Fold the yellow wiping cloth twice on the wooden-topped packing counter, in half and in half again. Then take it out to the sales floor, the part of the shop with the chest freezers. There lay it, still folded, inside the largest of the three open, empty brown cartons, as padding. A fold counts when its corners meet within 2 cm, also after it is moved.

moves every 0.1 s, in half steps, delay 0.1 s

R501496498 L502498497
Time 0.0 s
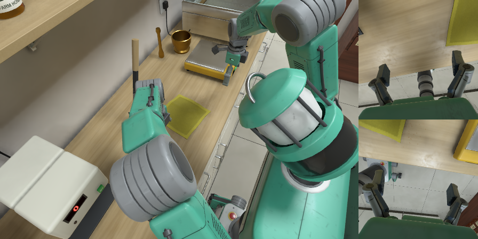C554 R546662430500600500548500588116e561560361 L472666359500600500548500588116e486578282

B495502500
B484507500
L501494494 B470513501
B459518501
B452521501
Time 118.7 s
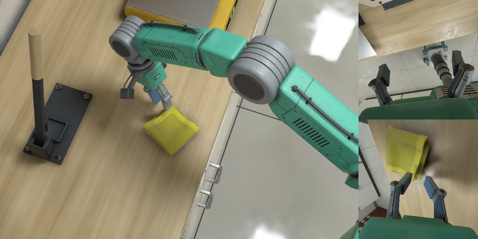C566 R498834405532591472433542561029e546746381 L462758264500600500537500593116e513701195

R510514490
R510512490
R509510492500502500500
R505506494
R504502495
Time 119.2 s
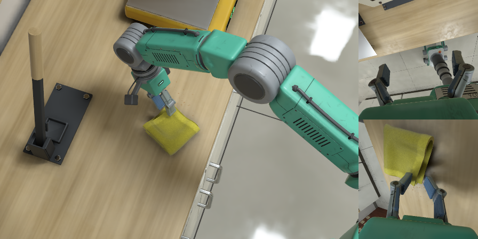C566 R500838404531591471433542561029e547746381 L462758264500600500537500593116e513701195

hold
hold
hold
R502496497500498500490
R504494495500498503490
R506492492500500503490
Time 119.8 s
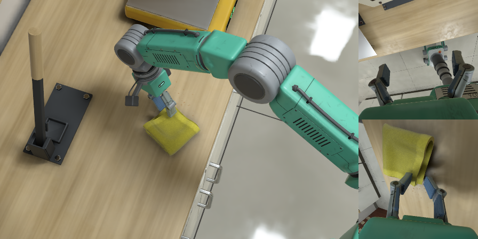C566 R500839403532590471433543561029e547746381 L462758264500600500537500593116e513701195

R509492492500500500500
R508492493500500500491
R508494493500500500491
R505494494500500500491
R505494494
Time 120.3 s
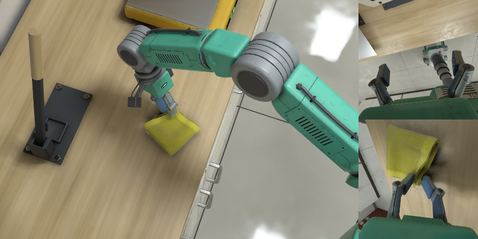C566 R501838402531591471433542561019e548743381 L462758264500600500537500593116e513701195

R504494495500500500491
R502496497500500500494
R501496498500500500494
hold
hold
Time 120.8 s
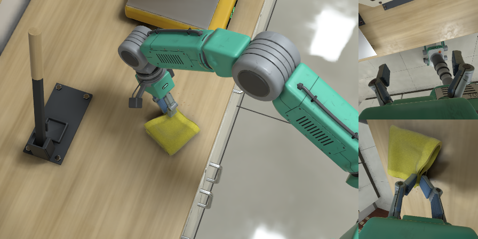C566 R502838402531591471433542561007e548743380 L462758264500600500537500593116e513701195

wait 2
R502488497495500493500
R502480497490500487500
R502474497484500482500
R505468494479500478500
R510464487480500477500
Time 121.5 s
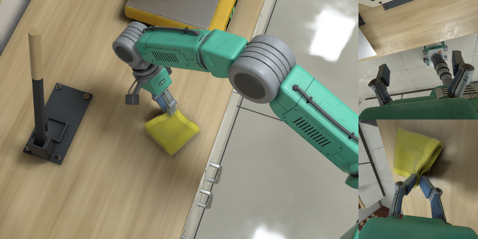C566 R502834401538586465437552558007e546748381 L462758264500600500537500593116e513701195

R513462480481500479500
R520466472486500486500
R524474473492500491500
R523482475497500495500
R518490481
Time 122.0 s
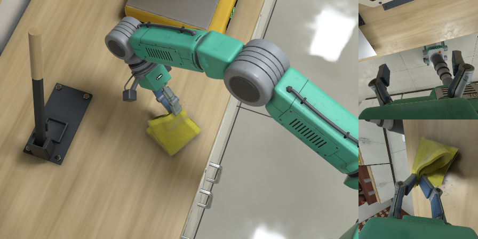C566 R506827397551573454446568549007e545751382 L462758264500600500537500593116e513701195

R512494489
Re494506495
hold
hold
hold
